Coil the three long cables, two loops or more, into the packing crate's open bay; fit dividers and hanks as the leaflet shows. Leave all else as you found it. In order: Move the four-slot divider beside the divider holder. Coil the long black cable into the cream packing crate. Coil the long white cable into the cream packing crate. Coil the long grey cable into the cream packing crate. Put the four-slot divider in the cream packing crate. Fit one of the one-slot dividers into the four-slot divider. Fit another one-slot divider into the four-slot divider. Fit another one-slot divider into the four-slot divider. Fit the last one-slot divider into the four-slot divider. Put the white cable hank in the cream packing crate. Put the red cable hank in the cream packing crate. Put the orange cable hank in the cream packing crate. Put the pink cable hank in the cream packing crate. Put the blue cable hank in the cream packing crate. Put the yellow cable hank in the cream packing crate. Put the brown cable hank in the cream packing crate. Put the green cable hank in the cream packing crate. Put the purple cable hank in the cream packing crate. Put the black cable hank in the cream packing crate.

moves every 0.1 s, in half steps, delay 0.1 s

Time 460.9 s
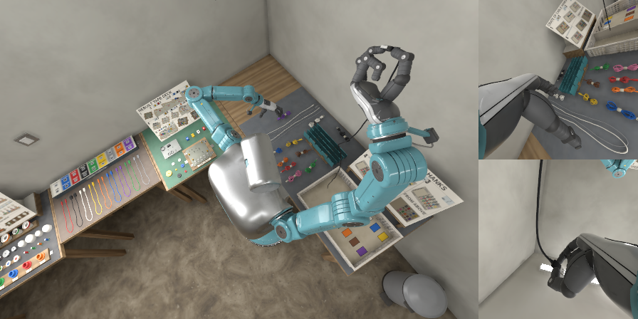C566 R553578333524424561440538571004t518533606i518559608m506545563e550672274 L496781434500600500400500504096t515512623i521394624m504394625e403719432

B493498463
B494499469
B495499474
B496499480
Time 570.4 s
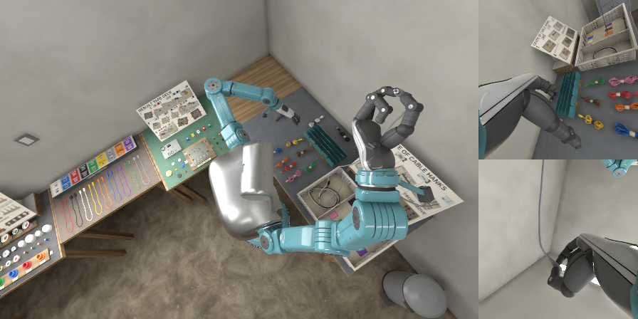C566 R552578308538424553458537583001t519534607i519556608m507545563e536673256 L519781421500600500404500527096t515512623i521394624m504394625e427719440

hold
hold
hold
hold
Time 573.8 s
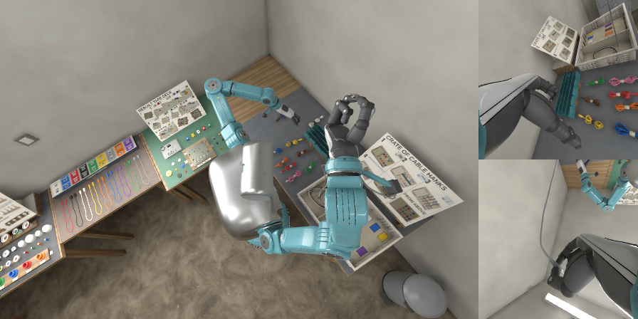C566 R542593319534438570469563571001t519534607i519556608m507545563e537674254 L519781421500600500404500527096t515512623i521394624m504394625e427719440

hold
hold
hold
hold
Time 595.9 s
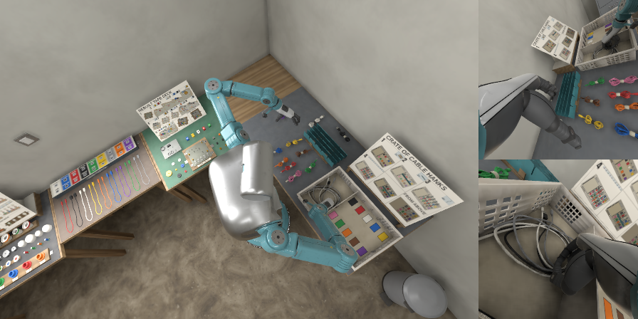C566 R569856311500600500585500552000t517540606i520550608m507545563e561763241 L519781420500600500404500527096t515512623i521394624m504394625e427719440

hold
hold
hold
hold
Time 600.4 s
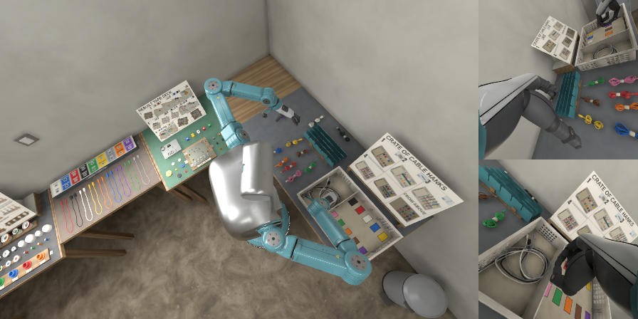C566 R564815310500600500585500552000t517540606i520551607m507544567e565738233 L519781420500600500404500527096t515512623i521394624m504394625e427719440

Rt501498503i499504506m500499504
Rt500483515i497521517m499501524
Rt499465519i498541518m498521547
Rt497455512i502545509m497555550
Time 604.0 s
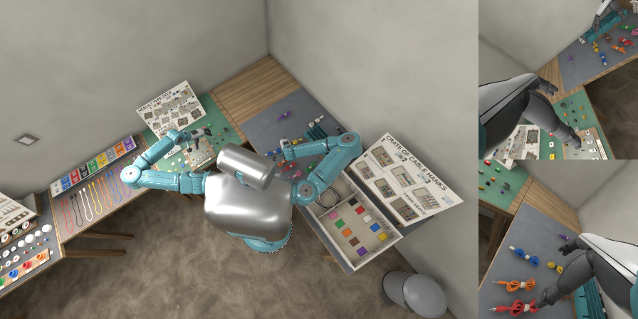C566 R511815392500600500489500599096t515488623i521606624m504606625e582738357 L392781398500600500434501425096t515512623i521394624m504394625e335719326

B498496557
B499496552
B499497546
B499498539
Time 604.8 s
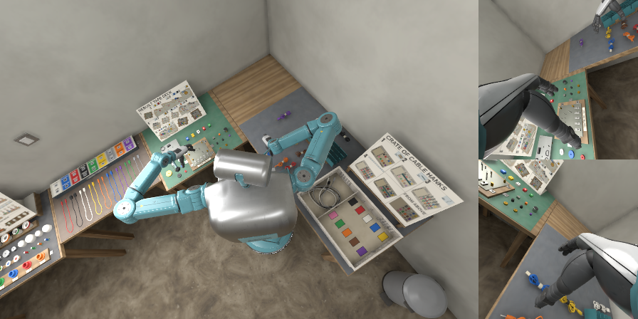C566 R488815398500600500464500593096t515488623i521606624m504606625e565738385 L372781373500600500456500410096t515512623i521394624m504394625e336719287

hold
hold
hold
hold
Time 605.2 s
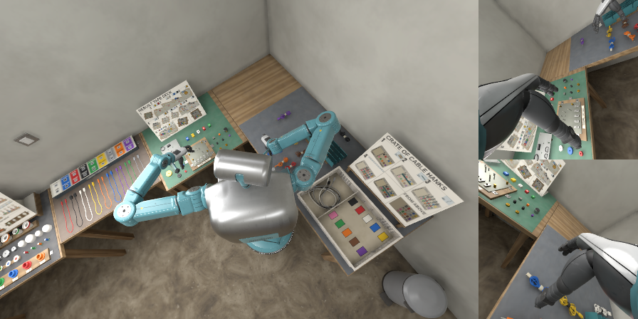C566 R487815398500600500462500593096t515488623i521606624m504606625e563738387 L371781372500600500457500410096t515512623i521394624m504394625e337719284

hold
hold
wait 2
R504500500500498500500t500502501i500499500m500499500
R526500498496486496500t500512501i500494501m500493500
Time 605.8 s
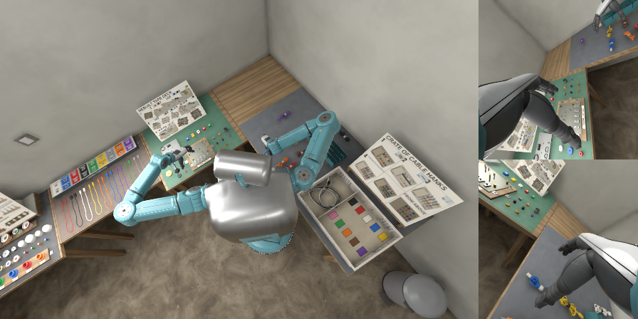C566 R487815399500600500462500593096t515488623i521606624m504606625e563738387 L371781372500600500457500410096t515512623i521394624m504394625e337719284

R554500496490472495500t500517501i500489501m500488500
R582500496483456491500i500485501m500487501e593472431
R598500495481444489500t500512500i500487500m500487500e588464421
R596502495481444491500t500513500i500488500m500488500
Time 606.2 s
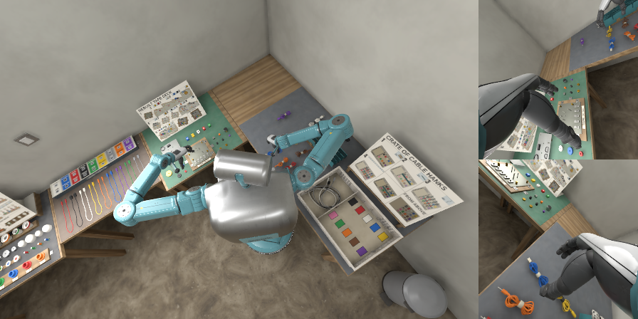C566 R501815397506599492441510580073t515504624i521592626m504593626e576734378 L371781372500600500457500410096t515512623i521394624m504394625e337719284

R588502498483448491500t500513500i500489500m500488500
R584502502485452491500t500512500i500488500m500488500
R583504504485454489500t500510500i500488500m500488500e526490466
R583506504483454489500t500509500i500488500m500488500e524516470
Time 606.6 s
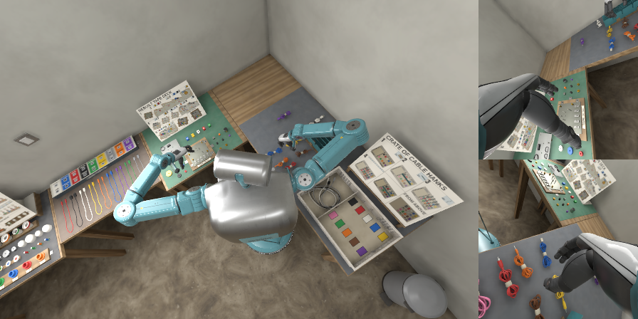C566 R520815397516598486417522552044t515519624i521577626m504578625e587726366 L371781372500600500457500410096t515512623i521394624m504394625e337719284

R584508502486448495500t500509500i500488500m500488500e523532464
R590510503492442505500t500509500m500489500e529542456
R599512507499438512500t500507500i500494500m500494500e527544454
R605514508501436518500t500503500i500496500m500496500e518532467
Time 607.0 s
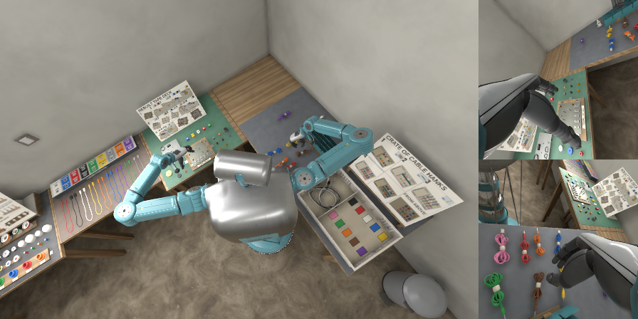C566 R539817398522596486404524515019t515529624i521564626m504563626e593732358 L371781372500600500457500410096t515512623i521394624m504394625e337720284

R603518514504434522500t500499500i500499500m500499500e505520488
R600522521506434526500t500503499i500496499m500497499
R592530525506438526500t500501500i500499500m500499500
R576544524506444522500t500502500i500498500m500499500
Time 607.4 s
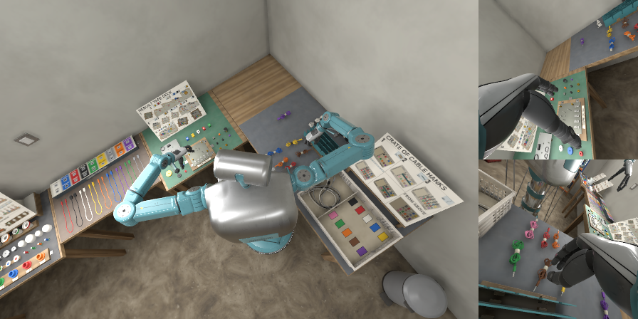C566 R560821402509600497405507470013t515532624i521560625m504561625e595737354 L371781372500600500457500410096t515512623i521394624m504394625e337719284

R552552520503458514500t500505499i500497499m500498499
R525554512502478506500t500501500i500501500m500501500
R508544505m500501500
R502522500
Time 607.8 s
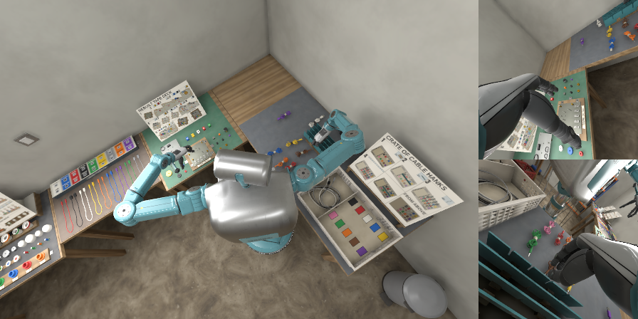C566 R569832405499600500415499448010t515535624i521559625m504560625e589744364 L371781372500600500457500410096t515512623i521394624m504394625e337719284

hold
R500500500t500499500
hold
R500508500
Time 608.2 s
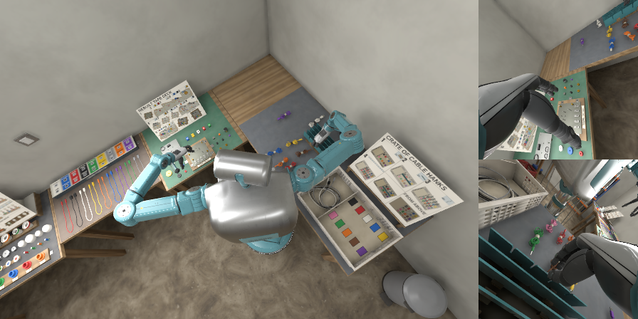C566 R569833405500600500415500448012t515533624i521561625m504561625e588745365 L371781372500600500457500410096t515512623i521394624m504394625e337719284

R502522500
R502532500
R502532500
R500526500
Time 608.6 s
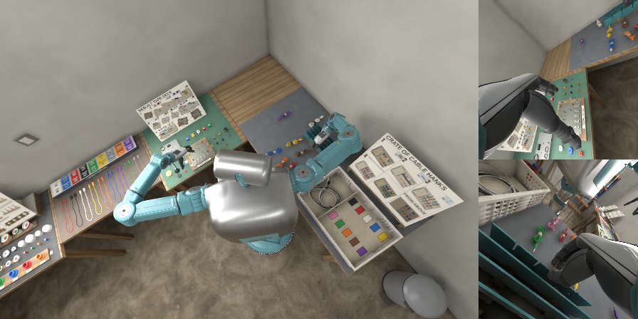C566 R570838405500600500415500448013t515533624i521561625m504561625e586747366 L371781372500600500457500410096t515512623i521394624m504394625e337719284

R500522500
R500518500
hold
hold
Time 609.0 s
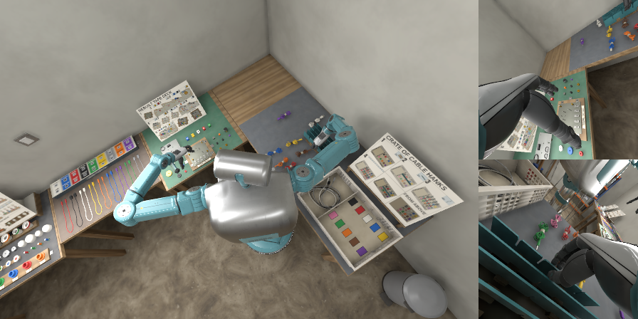C566 R570842405500600500415500448013t515533624i521561625m504561625e584750367 L371781372500600500457500410096t515512623i521394624m504394625e337719284

hold
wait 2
R502500502
hold
hold
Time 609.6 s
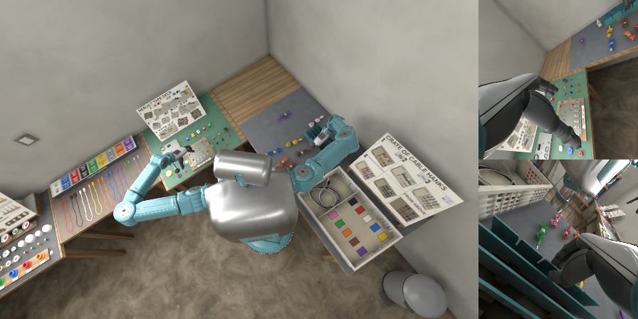C566 R570842406500600500415500448013t515533624i521561625m504561625e584751367 L371781372500600500457500410096t515512623i521394624m504394625e337719284

hold
Rt500504500i500495500m500495500
hold
Rt500504500i500494500m500495500
Rt500504500i500494500m500495500
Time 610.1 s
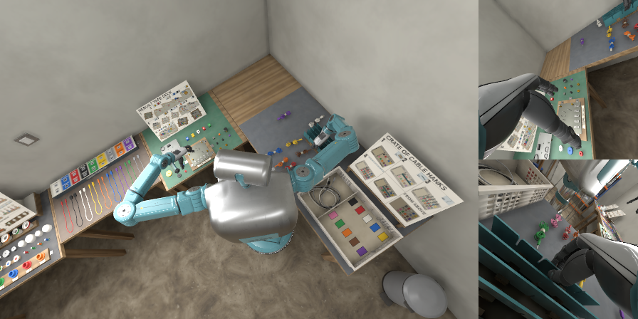C566 R570842406500600500415500448009t515535624i521559626m504558625e584751368 L371781372500600500457500410096t515512623i521394624m504394625e337719284

Ri500494500m500495500
Rt500504500m500495500
Rt500504498i499496498m500499499
Rt501511496i499493497m500499498
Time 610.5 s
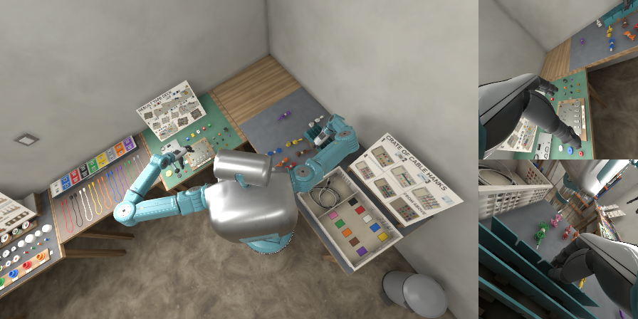C566 R570842406500600500415500448000t515537625i521553626m504553626e584751368 L371781372500600500457500410096t515512623i521394624m504394625e337719284

Rt502516493i499491495m500497497
Rt502515495
Ri499489496m500495498
Ri499489496
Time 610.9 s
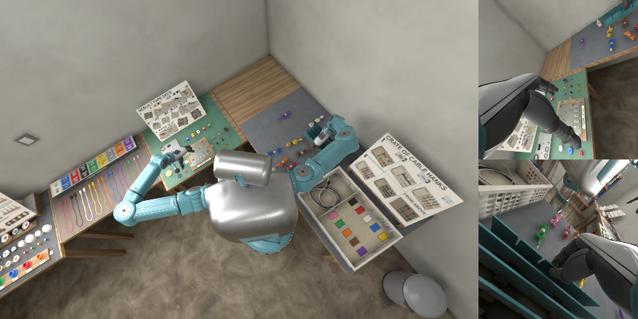C566 R570842406500600500415500448000t516540623i521552625m504553625e584751368 L371781372500600500457500410096t515512623i521394624m504394625e337719284

Rm501495498
Rt501514495
hold
R500492500
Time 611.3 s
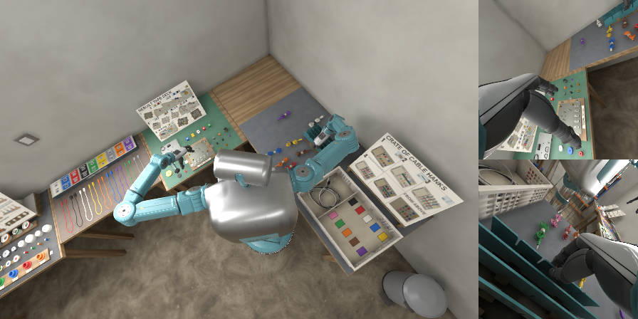C566 R570842406500600500415500448000t515539624i521552626m504553625e584751368 L371781372500600500457500410096t515512623i521394624m504394625e337719284

R500476500
R502458500
R500442498
R498428498
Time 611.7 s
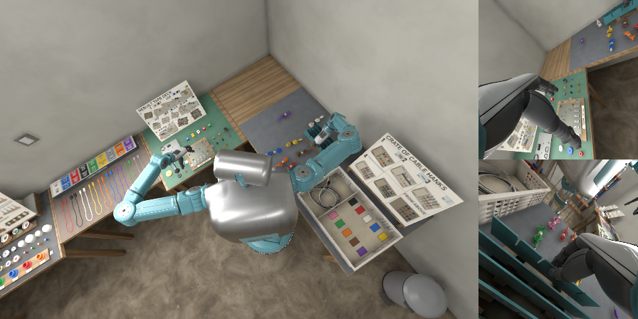C566 R570838406500600500415500448000t515539624i521552626m505553625e586748366 L371781372500600500457500410096t515512623i521394624m504394625e337719284

R496418498
R488420497
R473430494
R471450494
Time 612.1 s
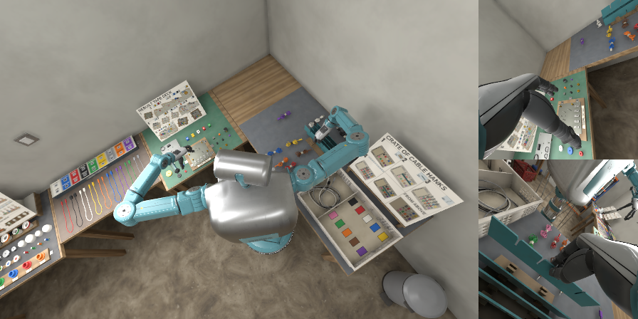C566 R568820405500600501415500448000t515539624i521552626m505553625e592741359 L371781372500600500457500410096t515512623i521394624m504394625e337719284

R484476497
hold
hold
hold
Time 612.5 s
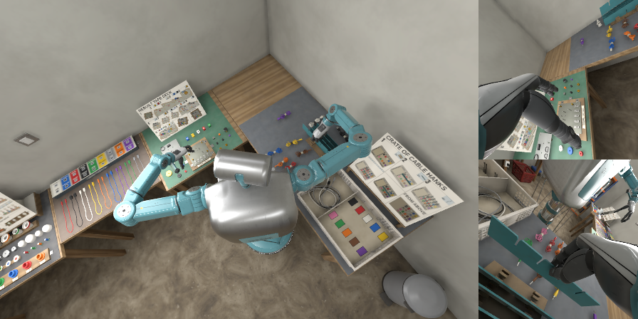C566 R565815405500600500415500448000t515539624i521552626m505553625e593739357 L371781372500600500457500410096t515512623i521394624m504394625e337719284

hold
B499500497
B496501486
B491503471
B487505456
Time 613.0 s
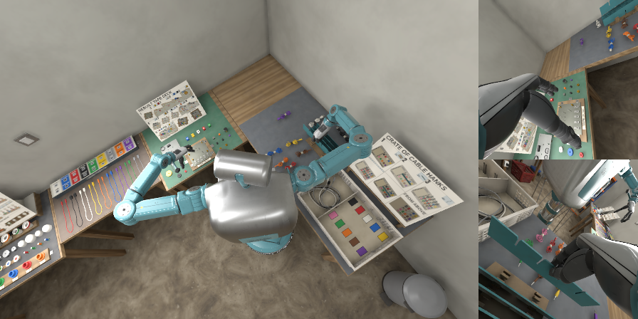C566 R566815404500600500414500448000t515539624i521552626m505553625e594739355 L372781373500600500457500410096t515512623i521394624m504394625e336719286

B483506444
R500498498 B481507436
B480508432
B480508432
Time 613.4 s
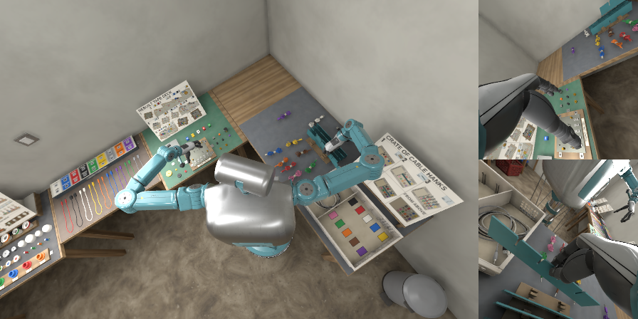C566 R580815378500600500407500464000t515539624i521552626m505553625e600739326 L384781381500600500442500419096t515512623i521394624m504394625e334719300

B481507436
B483506444
B486505455
B491504469
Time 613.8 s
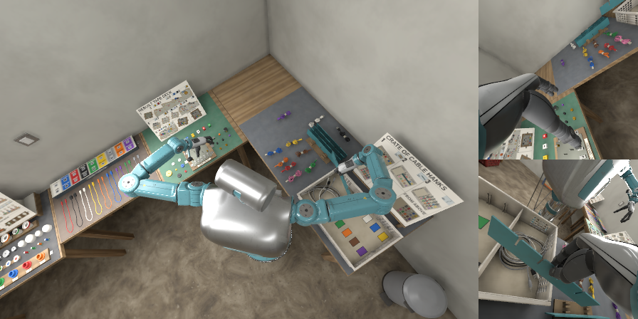C566 R591815346500600500401500483000t515539624i521552626m505553625e600739292 L399781387500600500427500432096t515512623i521394624m504394625e335719318

B496502485
hold
hold
hold
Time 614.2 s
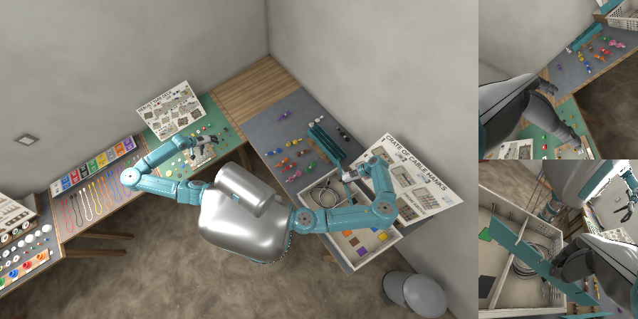C566 R593815336500600500401500489000t515539624i521552626m505553625e599739281 L404781389500600500423500436096t515512623i521394624m504394625e335719323

hold
hold
hold
R504500476500494500500
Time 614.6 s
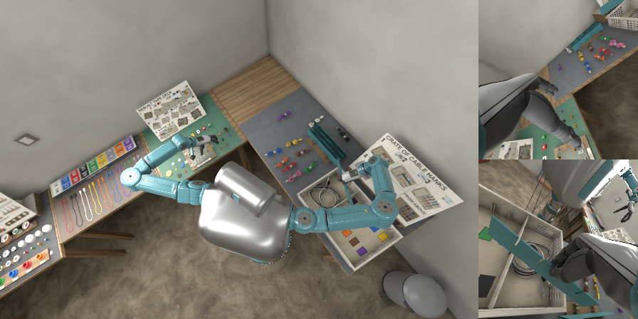C566 R593815336500600500401500488000t515539624i521552626m505553625e599739282 L404781388500600500423500436096t515512623i521394624m504394625e336719323

R510500447500488500500
R514502417500482500500
R517502399502478500500
R518502390502476502500
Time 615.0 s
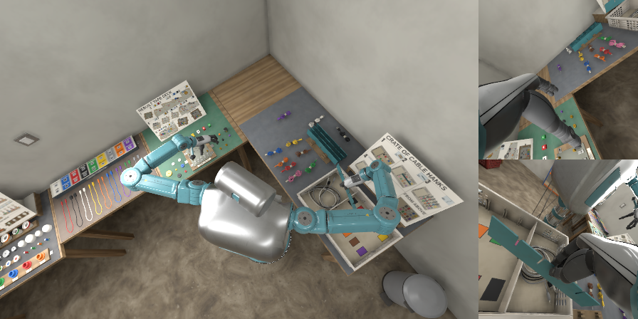C566 R595815329500600500402500483000t515539624i521552626m505553625e599739274 L404781389500600500423500436096t515512623i521394624m504394625e336719323

R518502388500474502500
R518504388498474500500
R518504390500476500500
R518502392500478500500e477496432
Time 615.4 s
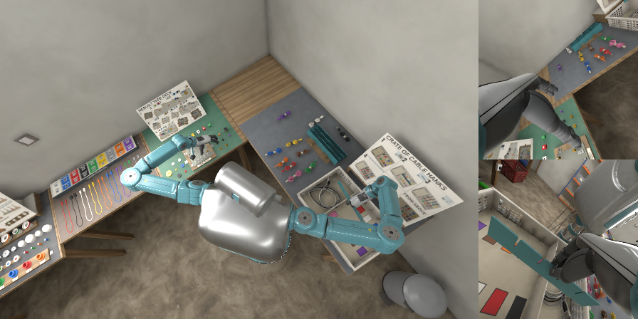C566 R599815306499600502406500465000t515539624i521552626m505553625e597738257 L404781388500600500423500436096t515512623i521394624m504394625e335719323

R517504401500478500500e477498435
R512514423498484500500e483500457
R506522449498490500500e490500477
R504516474
